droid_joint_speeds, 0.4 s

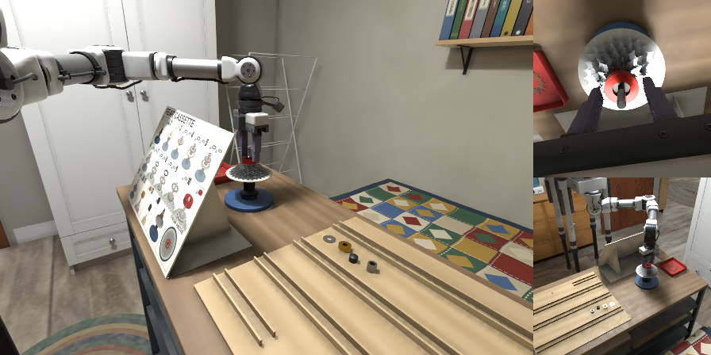R joints -58 94 90 101 86 89 137, 747 61 148, 0 0 -100, -2 -100 0, 53. Torso joints 687. Base. Camera 345 -548 377, 56 74 -38, 80 -60 3

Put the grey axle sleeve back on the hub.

[0.10, 0.21, -0.17, -0.06, -0.23, 0.12, -0.86, 0.74, 0.000, 0.000, 0.000, 0.000]
